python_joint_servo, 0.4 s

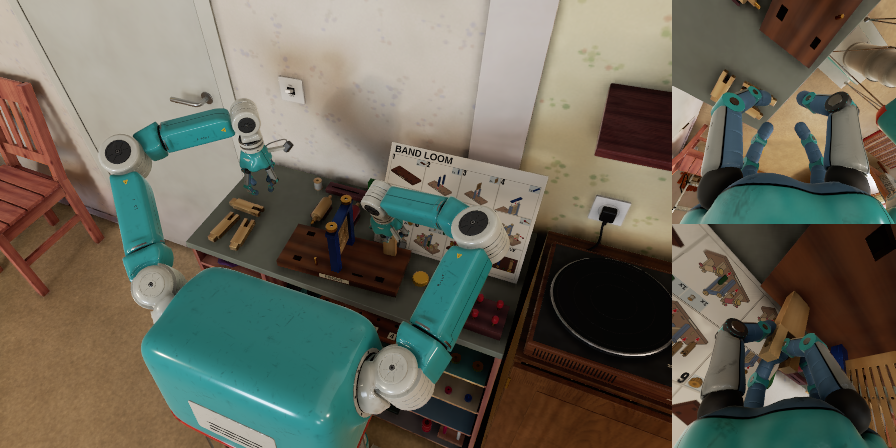R joints 110 39 -96 95 88 -68 -13, 532 -79 103, 34 -1 -94, -4 100 -3, 28, tips 0 -20 122, -11 0 103, 0 22 121, -5 0 120. L joints 120 70 -91 99 -60 93 -46, 450 254 258, 0 0 -100, -14 -99 0, 42, tips 0 27 123, 27 0 123, 0 -28 123, -28 0 123. Torso joints 325. Base. Camera -346 -400 1125, 61 34 -72, 41 -91 -8
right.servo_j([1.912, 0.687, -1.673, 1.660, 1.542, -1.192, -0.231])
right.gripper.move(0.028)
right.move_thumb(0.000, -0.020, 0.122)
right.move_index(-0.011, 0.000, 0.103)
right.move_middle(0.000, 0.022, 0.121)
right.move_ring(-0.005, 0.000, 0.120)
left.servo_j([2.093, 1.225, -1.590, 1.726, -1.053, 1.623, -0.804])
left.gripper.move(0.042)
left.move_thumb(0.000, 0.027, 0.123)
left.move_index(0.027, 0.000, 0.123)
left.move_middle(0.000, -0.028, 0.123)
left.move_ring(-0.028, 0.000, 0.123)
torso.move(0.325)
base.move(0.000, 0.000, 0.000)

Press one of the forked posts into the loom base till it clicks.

right.servo_j([1.922, 0.684, -1.688, 1.653, 1.568, -1.184, -0.244])
right.gripper.move(0.014)
right.move_thumb(0.000, 0.014, 0.095)
right.move_index(-0.016, 0.000, 0.100)
right.move_middle(0.000, -0.022, 0.082)
right.move_ring(0.032, 0.000, 0.075)
left.servo_j([2.095, 1.224, -1.590, 1.723, -1.052, 1.625, -0.805])
left.move_thumb(0.000, 0.028, 0.123)
left.move_index(0.028, 0.000, 0.123)
left.move_ring(-0.027, 0.000, 0.123)
